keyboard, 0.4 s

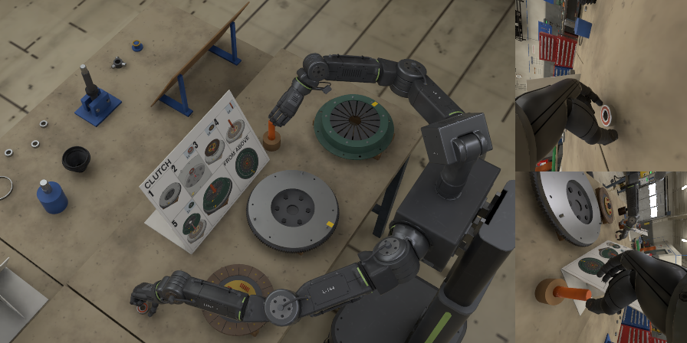R 45 1586 1197, -46 87 17, -35 0 -94, 40, tips 13 13 104, 18 66 105, 3 65 105, -10 66 102, -23 68 91. L -364 1737 628, -32 87 -38, 77 0 -64, 31, tips 13 -9 104, 13 -69 105, 5 -37 62, -8 -34 55, -18 -33 50. Base. Camera 1752, -2 85 53, 100 2 0

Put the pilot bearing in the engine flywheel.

R> f1 L> f1 x8 thumb 0 -7 0 index 0 5 0
